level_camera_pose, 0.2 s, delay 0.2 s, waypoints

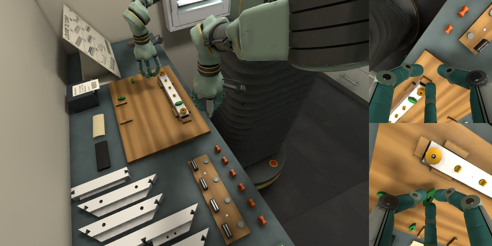R -194 515 725, -1 100 0, 34 0 -94, 15, tips 0 -16 147, 13 8 146, -13 8 146. L 39 464 437, 0 100 0, 1 0 -100, 26, tips 0 21 147, 18 -11 147, -18 -11 146. Base. Camera 1368, -6 77 64, 100 8 0
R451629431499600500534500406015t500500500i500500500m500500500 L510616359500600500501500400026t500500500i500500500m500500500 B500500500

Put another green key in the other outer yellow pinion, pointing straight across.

R467630430500600500537500407001t500504498i497497498m504497498 Li499501500m501501500
